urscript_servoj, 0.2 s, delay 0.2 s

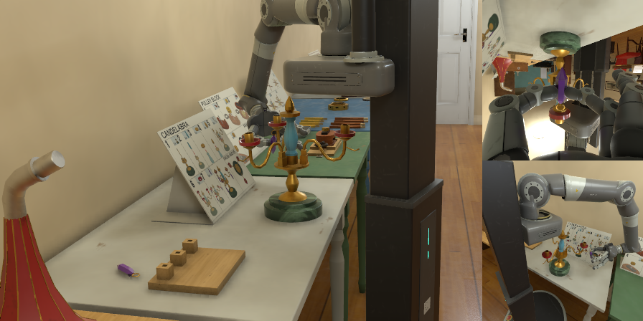R joints 32 81 1 68 -34 124 54, 397 -158 964, -70 62 -36, -67 -75 2, 10, tips 0 -20 158, 30 95 176, 0 13 160, -30 95 176. Torso joints 975. Base. Camera -650 1434 1374, 58 -78 -24, -81 -58 -5
servoj([0.5616, 1.4206, 0.0111, 1.1815, -0.6016, 2.1557, 0.9367])
rq_move(239)
set_thumb([0.000, -0.020, 0.158])
set_index([0.030, 0.095, 0.176])
set_middle([0.000, 0.013, 0.160])
set_ring([-0.030, 0.095, 0.176])
set_torso([0.975])
set_base([0.000, 0.000, 0.0000])

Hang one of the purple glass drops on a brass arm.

servoj([0.5643, 1.4140, 0.0130, 1.2162, -0.5698, 2.1153, 0.9529])
rq_move(255)
set_thumb([0.000, -0.017, 0.157])
set_index([0.030, 0.105, 0.171])
set_middle([0.000, 0.009, 0.158])
set_ring([-0.030, 0.105, 0.171])
